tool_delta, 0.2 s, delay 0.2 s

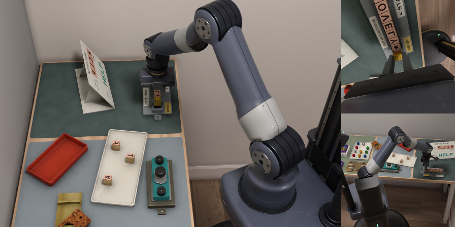R -25 1188 1219, 0 100 0, 100 0 5, 23. Base. Camera 1252, 1 72 69, 100 -2 0

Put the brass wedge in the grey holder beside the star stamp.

R500500518499500500490 B500500500
